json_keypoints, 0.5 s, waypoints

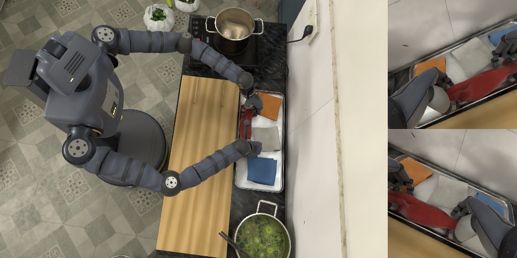R 706 -59 777, -21 31 -93, 97 -1 -23, 22, tips 15 21 124, 15 72 126, 6 43 74, -10 40 66, -21 39 59. L 708 91 778, -22 -29 -93, -97 1 22, 22, tips 15 -21 124, 15 -72 125, 6 -44 74, -10 -40 66, -21 -39 60. Base. Camera 473 -404 2007, -2 31 -95, 100 9 1
{"right": {"points": [731.0, -95.7, 888.6, 685.1, -58.5, 782.1, 726.0, -58.9, 772.6], "thumb": [15.0, 20.8, 124.4], "index": [15.0, 72.5, 125.6], "middle": [6.4, 43.1, 73.9], "ring": [-9.8, 40.2, 65.7], "little": [-21.3, 38.8, 59.1]}, "left": {"points": [733.9, 126.4, 890.1, 687.2, 91.4, 783.1, 728.5, 91.0, 773.6], "thumb": [15.3, -20.8, 123.8], "index": [15.3, -72.4, 125.3], "middle": [6.4, -43.9, 74.2], "ring": [-9.8, -40.1, 66.0], "little": [-21.1, -38.7, 59.6]}, "base": [0.0, 0.0, 0.000]}

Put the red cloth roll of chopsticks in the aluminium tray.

{"right": {"points": [723.9, -96.0, 898.3, 689.1, -59.0, 787.5, 731.1, -59.4, 782.3], "thumb": [15.2, 20.8, 124.3], "index": [14.9, 72.1, 125.6], "middle": [6.3, 43.2, 74.0], "ring": [-9.8, 40.5, 65.6], "little": [-21.1, 38.8, 59.2]}, "left": {"points": [726.7, 127.9, 896.8, 692.0, 92.3, 785.5, 734.2, 91.9, 780.6], "thumb": [15.1, -21.0, 123.8], "index": [15.3, -72.1, 125.3], "middle": [6.4, -43.9, 74.3], "ring": [-9.9, -40.1, 65.8], "little": [-20.8, -38.6, 59.7]}}
